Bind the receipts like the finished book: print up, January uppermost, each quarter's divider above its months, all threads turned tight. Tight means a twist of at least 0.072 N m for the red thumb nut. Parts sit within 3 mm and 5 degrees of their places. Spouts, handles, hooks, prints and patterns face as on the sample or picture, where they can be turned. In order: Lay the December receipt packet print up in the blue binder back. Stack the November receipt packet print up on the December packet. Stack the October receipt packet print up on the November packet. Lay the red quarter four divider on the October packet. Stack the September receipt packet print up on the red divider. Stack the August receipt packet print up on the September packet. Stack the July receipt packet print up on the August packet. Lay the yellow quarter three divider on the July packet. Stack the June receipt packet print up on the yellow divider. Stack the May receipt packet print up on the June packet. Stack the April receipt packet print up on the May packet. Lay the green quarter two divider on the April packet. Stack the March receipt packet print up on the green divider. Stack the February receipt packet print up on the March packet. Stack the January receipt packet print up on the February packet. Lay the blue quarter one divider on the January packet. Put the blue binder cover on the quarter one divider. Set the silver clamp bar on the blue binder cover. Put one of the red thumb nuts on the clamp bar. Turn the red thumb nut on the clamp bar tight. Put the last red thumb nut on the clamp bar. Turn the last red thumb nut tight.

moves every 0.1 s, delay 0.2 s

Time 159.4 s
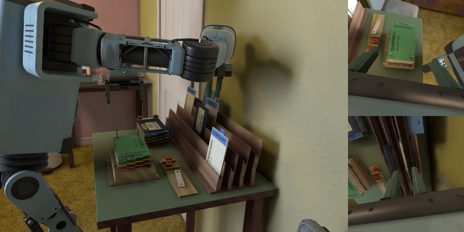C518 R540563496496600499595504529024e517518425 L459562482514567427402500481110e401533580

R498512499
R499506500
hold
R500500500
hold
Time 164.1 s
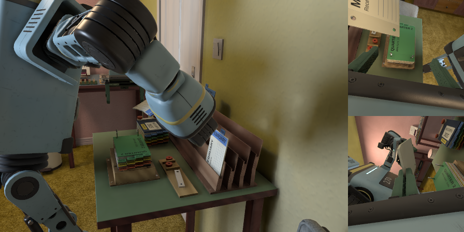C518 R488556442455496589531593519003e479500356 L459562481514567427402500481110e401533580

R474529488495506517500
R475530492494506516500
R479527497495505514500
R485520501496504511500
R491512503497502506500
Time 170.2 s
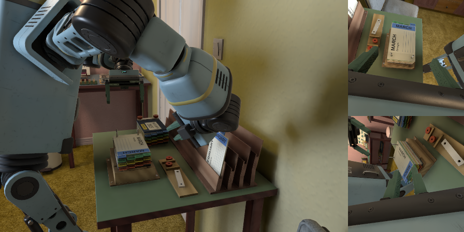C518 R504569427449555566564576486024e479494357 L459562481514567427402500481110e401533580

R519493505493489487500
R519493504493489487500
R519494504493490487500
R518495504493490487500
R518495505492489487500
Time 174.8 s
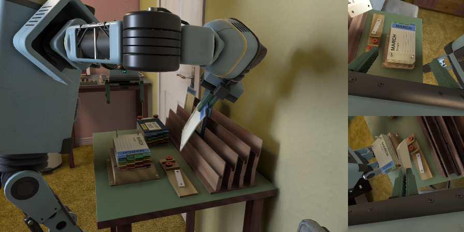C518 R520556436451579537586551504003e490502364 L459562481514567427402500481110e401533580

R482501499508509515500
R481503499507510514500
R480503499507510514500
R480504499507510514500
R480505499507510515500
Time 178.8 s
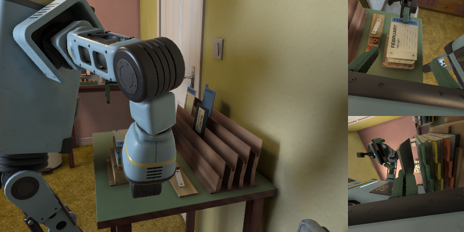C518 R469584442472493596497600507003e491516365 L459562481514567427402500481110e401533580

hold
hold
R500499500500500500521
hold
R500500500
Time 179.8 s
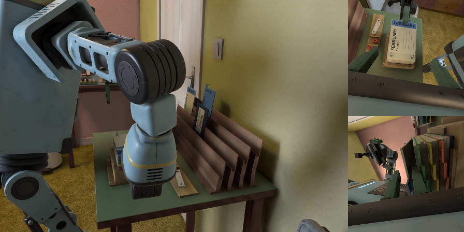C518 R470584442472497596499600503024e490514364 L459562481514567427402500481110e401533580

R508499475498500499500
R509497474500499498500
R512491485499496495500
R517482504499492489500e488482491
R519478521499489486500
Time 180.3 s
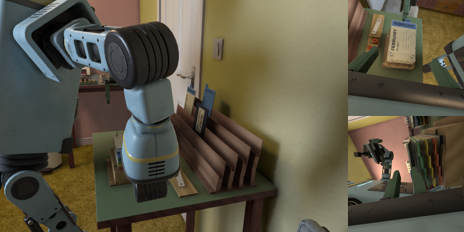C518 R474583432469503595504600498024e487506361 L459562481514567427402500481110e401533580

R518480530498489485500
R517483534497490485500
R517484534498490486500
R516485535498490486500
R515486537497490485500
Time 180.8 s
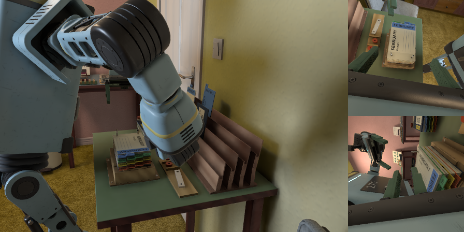C518 R484572447453517587532595498024e485502359 L459562481514567427402500481110e401533580

R515487538497490485500
R515488537497490485500
R516488538497491485500
R515488538497491485500
R515489539497491485500
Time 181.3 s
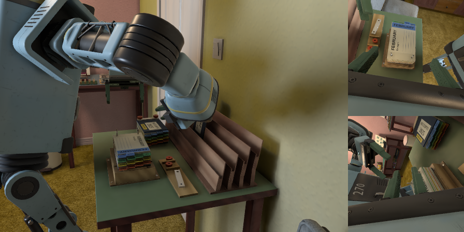C518 R492565468445537575557582501024e493509366 L459562481514567427402500481110e401533580

R514490539496492485500
R514490539496492484500
R514490539496492484500
R515491539495492484500
R514492539495492484500e522504546
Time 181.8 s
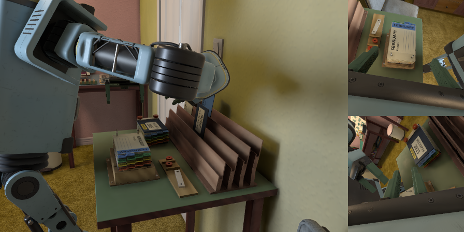C518 R501560490448558562578562508024e506520383 L459562481514567427402500481110e401533580

R514492540495492484500e520499548
R514492540495493484500e517497550
R514493540495494484500e513494550
R514494540495494484500
R514494540495494483500
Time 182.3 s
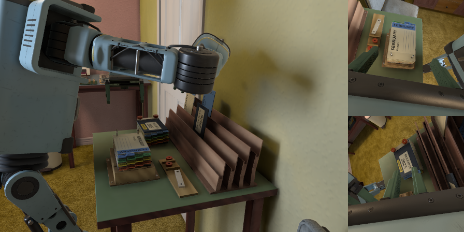C518 R509555512460578548592537515024e516520411 L459562481514567427402500481110e401533580

R513496540494494483500
R514496540495494483500
R514498540495495483500
R514500540494496483500
R514502541494496483500
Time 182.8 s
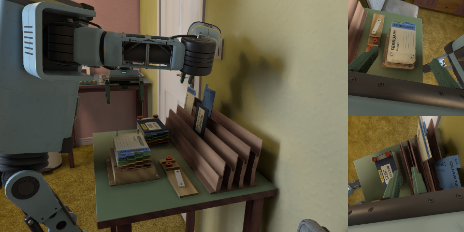C518 R517553534483592536597509524024e517513439 L459562481514567427402500481110e401533580

R513509536496496486500
R512519528497498490500
R508526518499499495500
R501529507500500498500
R498526500
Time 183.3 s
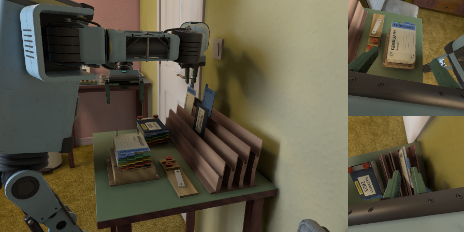C518 R523560552502596528595490530024e510512461 L459562482514567427402500481110e401533580

R497520498
R498512499
hold
hold
hold
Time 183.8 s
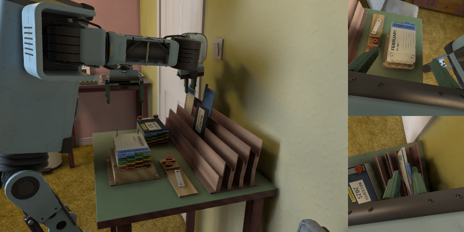C518 R522569551502596528595489529024e510516460 L459562481514567427402500481110e401533580

R500500500500500500476
hold
hold
hold
hold
hold
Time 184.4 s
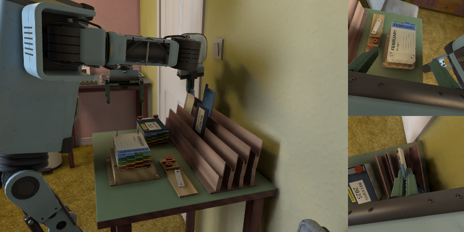C518 R522569551502596528595489529003e510516460 L459562481514567427402500481110e401533580

R500494500
R500483500
R501470499
R500460498500500501500
R498458491503501504500
R496463481506503509500
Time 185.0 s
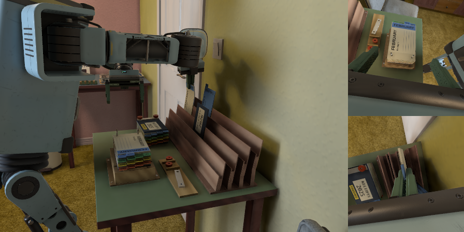C518 R523559551502596528595489529003e510510460 L459562481514567427402500481110e401533580

R494473473508504514500
R493481469510504516500
R492489468510505516500e511509451
R491493467510505515500
R490495465510506516500
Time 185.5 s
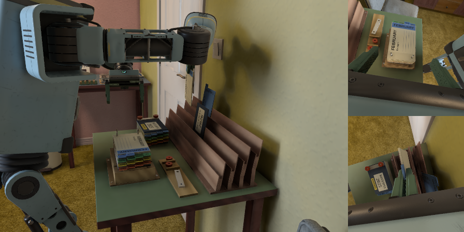C518 R520543539485590542597506522003e517511439 L459562481514567427402500481110e401533580

R490498464509506516500
R490499464509506516500
R489501464509506516500
R489502464509506516500
R489503463508506516500
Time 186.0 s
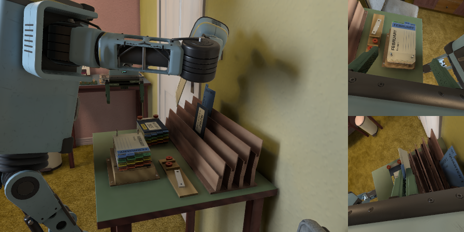C518 R514541520467573560594531514003e516518410 L459562481514567427402500481110e401533580

R489504463508507515500
R489505463508507515500
R488506463508507516500
R488507463507507516500
R488508462507508515500
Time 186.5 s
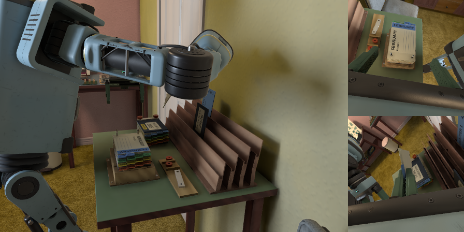C518 R507543499458551575583555509003e505519382 L459562481514567427402500481110e401533580

R487509462507508515500
R486510461506508516500
R485510462506508516500e475475476
R485511462506508516500
R485512462506508516500
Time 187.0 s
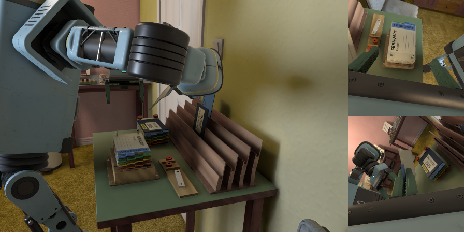C518 R500548478460528587564576505003e490505364 L459562481514567427402500481110e401533580

R483514461505509516500
R483514462504509516500
R482515463504509516500
R481517464504509516500
R480519465504509516500
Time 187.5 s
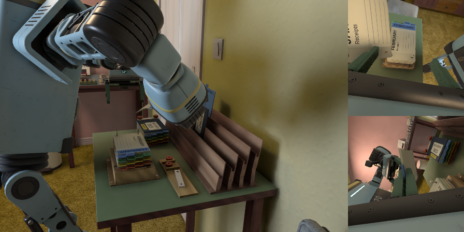C518 R491555456471508595539592504003e480496357 L459562481514567427402500481110e401533580

R478522467503508516500
R475525472502508516500
R472528480502509516500
R475527489502508513500
R483519499501505509500
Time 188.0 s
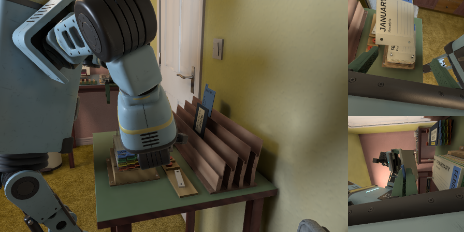C518 R478567439488495599510599506003e482500357 L459562481514567427402500481110e401533580

R490510504500502506500
R496504503
R499501501
hold
hold
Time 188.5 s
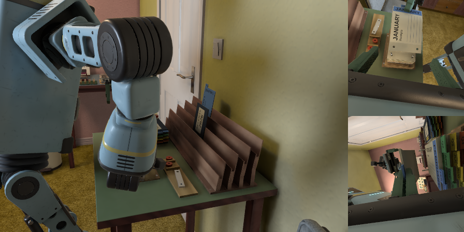C518 R472574438496493600498600507003e485506359 L459562482514567427402500481110e401533580

R501504503500502500500
R501508505
R500509508501501500500
R500509509
R500508506
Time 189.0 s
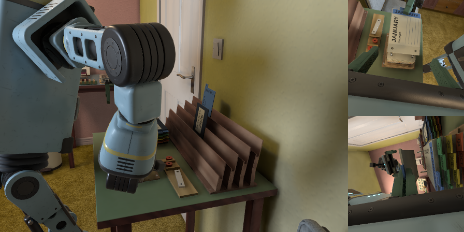C518 R472577440498492600498600508003e487510361 L459562481514567427402500481110e401533580

R500506502
R499504500
R499503499
R500503500
R501503501
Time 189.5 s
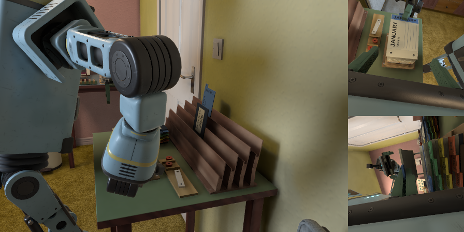C518 R472580441498492600498600508003e489513363 L459562481514567427402500481110e401533580

R501503501
R501503499
R501503498
R500503498
R499505499
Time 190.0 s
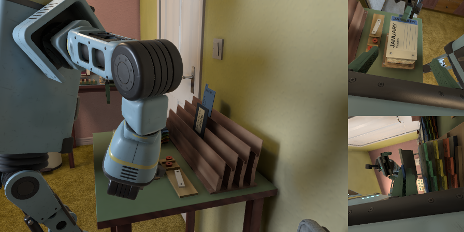C518 R472582442498492600498600508003e490515363 L459562482514567427402500481110e401533580

R499506500
R500504500
hold
hold
R500500500500501500521
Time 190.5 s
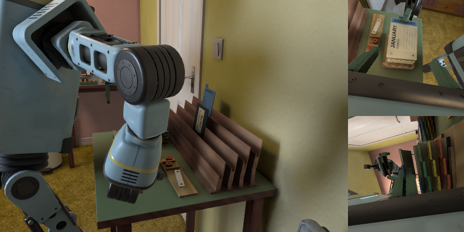C518 R472584441498492600498600508003e491517364 L459562481514567427402500481110e401533580

hold
hold
hold
R500503500498499500500
R500503500495499499500
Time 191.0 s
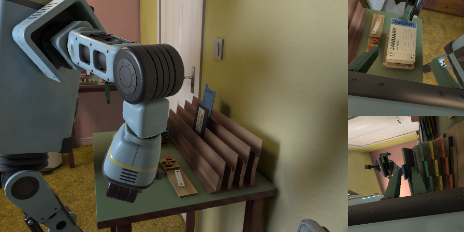C518 R472583441499492600498600508023e491517364 L458562481514567427402500481110e401533580

R500503497492500497500
R503502487493500497500
R507502477
R511499473498499498500
R513494477499497497500
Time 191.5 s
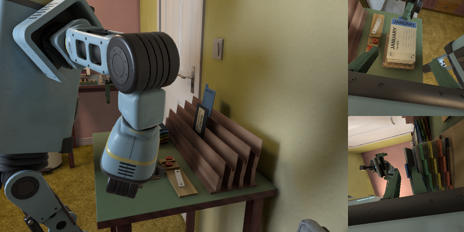C518 R473584437498501600501600499024e488510361 L459562482514567427402500481110e401533580

R519486495499492493500
R524480513498488488500
R525479523497488486500
R524482527496488486500
R524484528496488486500
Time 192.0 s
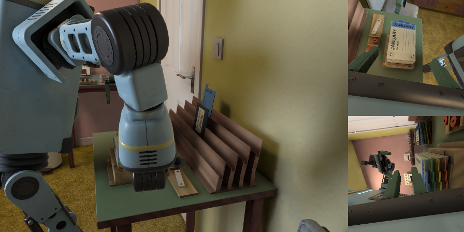C518 R484576437483506598518598497024e483500358 L459562481514567427402500481110e401533580

R523484529496488487500
R522485529495488487500
R521486529495489486500
R521487529495489486500
R520488529494489486500
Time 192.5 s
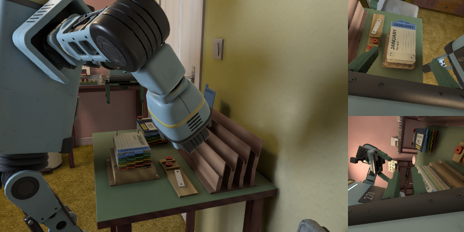C518 R496568453464522591544590495024e485500360 L459562481514567427402500481110e401533580

R519488528494490486500
R518489528494490486500
R518490528493490486500
R518490528492490486500
R517490527492491485500
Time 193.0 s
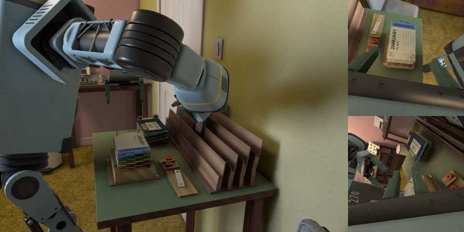C518 R507561468455543578567574497024e493508366 L459562481514567427402500481110e401533580

R517491527493492485500
R517492526492492485500
R517492526491492485500
R516492526491492485500
R515493526492492485500
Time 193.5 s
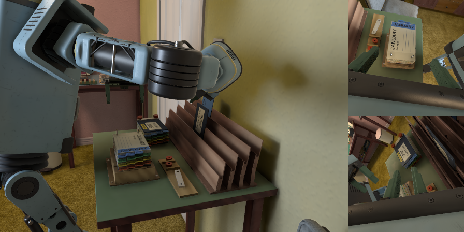C518 R517556483459567562585552500024e504519381 L459562481514567427402500481110e401533580

R515493526491493485500e518503538
R515494525491493485500e517498539
R515494525491493484500
R514494524491494484500
R514494524491494485500
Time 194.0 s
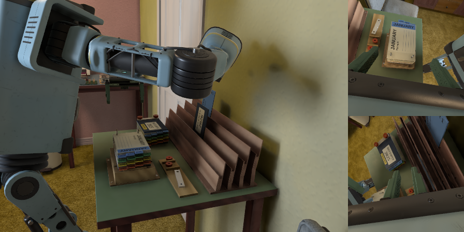C518 R525553497473586544596526507024e514521403 L459562481514567427402500480110e401533580

R514496524491494485500
R513497523491494484500
R513497523491494484500
R513497523491495484500
R513498523491495484500
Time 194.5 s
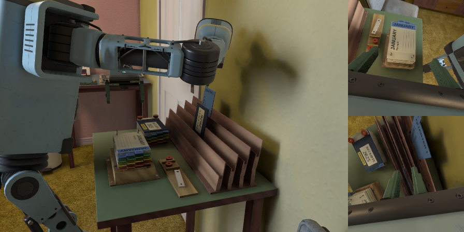C518 R533550510496597526599499516024e518517424 L459562481514567427402500481110e401533580

R513499524491495484500
R513502524491496484500
R512510524492497488500
R509519522494498492500
R503526512497499499500
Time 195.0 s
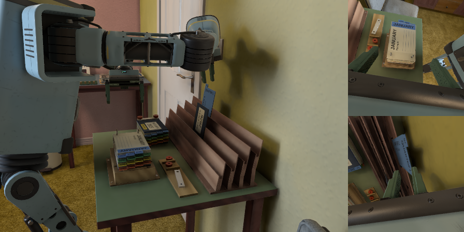C518 R540551523522597510594476526024e516512444 L459562481514567427402500481110e401533580

R496527502498499505500
R494523498498500506500
R495516499499500504500
R497508500500500502500
hold
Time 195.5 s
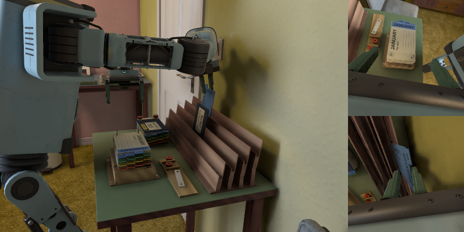C518 R540564526518598505594482529024e514517449 L459562481514567427402500481110e401533580

R500501499
hold
R500500500
hold
hold
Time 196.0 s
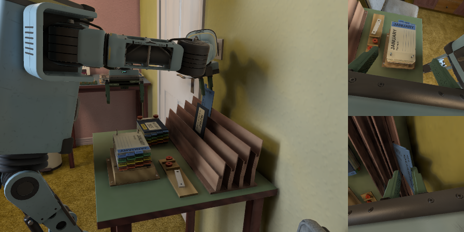C518 R539564526517598505594482529024e514517448 L459562481514567427402500481110e401533580

R500500500500500500476
hold
hold
hold
hold
hold
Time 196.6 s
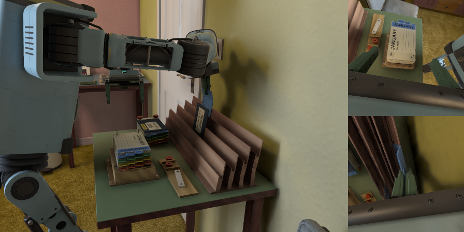C518 R539564526517598505594482529002e514517448 L459562481514567427402500481110e401533580

R500494500
R500483500
R500471500
R499462500
R496459498502501503500
R491460495506502508500
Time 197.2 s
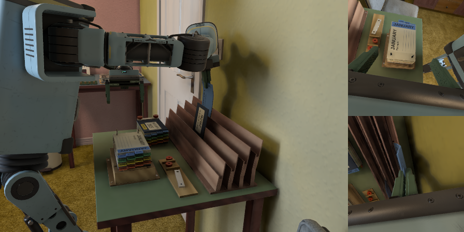C518 R539553526517598505594482529002e515512449 L459562481514567427402500481110e401533580

R489467490509502512500
R489476486510503514500
R488482483510503515500
R487487481510503514500
R486491479510504514500
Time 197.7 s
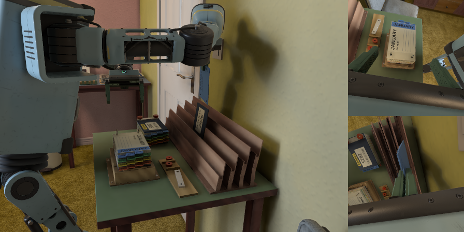C518 R533536520496598521597499522002e517509439 L459562481514567427402500481110e401533580

R486493477510504515500
R485496475510504515500
R485498474510505515500
R485500474510505515500
R485502474510505515500
